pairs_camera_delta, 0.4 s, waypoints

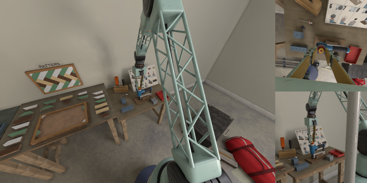R 18 -58 1033, 0 75 66, 90 -29 33, 38. Base. Head -18 41. Camera 867, 0 -75 -66

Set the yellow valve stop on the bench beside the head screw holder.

position x=+0 y=+0 z=+0 rotation rx=+0.2 ry=-0.1 rz=+0.1 grip=-24 | base forward=+0 left=+0 turn_left=+0.0 | head pan=-0.1 tilt=+0.0
